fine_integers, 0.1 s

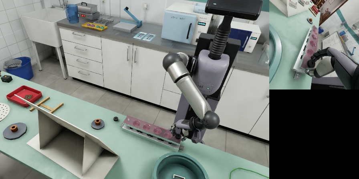R 468 -48 77, 0 1 -100, -34 -94 -1, 32, tips 12 17 104, 19 62 105, 5 61 105, -8 34 55. Base. Camera 1069 -37 765, -73 -31 -61, -42 91 5
46812,-4829,7687,-30884,5421,-56,3210,1234,1665,10434,1938,6157,10484,480,6112,10460,-820,3390,5509,0,0,0

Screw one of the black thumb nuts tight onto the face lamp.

46783,-4992,7719,-31034,-4937,3,3188,1209,1678,10435,1937,6098,10478,479,6120,10456,-818,3392,5464,0,5,-1
